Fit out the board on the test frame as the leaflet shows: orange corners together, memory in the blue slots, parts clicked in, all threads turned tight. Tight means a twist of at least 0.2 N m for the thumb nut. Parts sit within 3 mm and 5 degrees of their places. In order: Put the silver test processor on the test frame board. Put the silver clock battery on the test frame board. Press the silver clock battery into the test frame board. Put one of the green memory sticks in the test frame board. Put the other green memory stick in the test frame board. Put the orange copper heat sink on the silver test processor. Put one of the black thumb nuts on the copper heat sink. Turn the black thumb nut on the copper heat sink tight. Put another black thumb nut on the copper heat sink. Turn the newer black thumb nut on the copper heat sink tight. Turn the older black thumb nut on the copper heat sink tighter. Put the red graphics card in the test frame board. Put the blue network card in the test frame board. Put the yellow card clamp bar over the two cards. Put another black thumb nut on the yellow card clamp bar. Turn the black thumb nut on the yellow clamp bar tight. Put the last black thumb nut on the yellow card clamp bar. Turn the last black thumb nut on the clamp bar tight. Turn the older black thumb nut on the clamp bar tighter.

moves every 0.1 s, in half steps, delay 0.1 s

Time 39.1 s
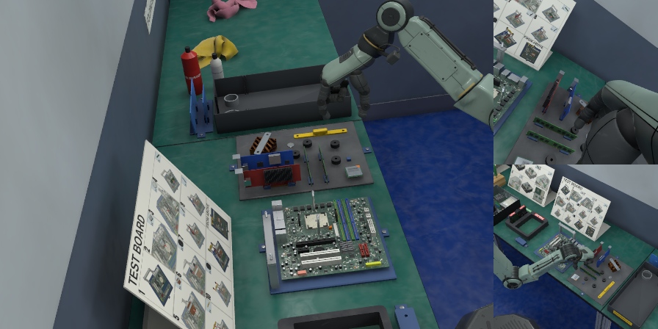C538 R533710559500600494400501508043t520512649i520596650m508552590r486548580e620693516

R515588484483482501500t500511499i501484498m500500497r500500498
R515582484486482500500t500501500i500498500m499500500r500500501
R511568488489486500500t500504500m500500501r500500501
R507552493492490500500i499507501r500500501
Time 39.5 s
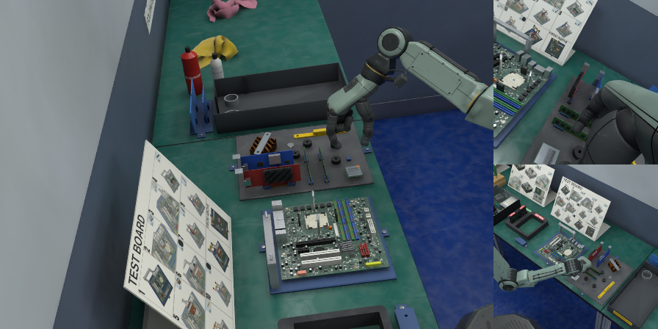C538 R536729555502598482400501494032t520519648i520588650m508552588r486548579e625695514

R504532496
hold
R500500500500500500500
hold
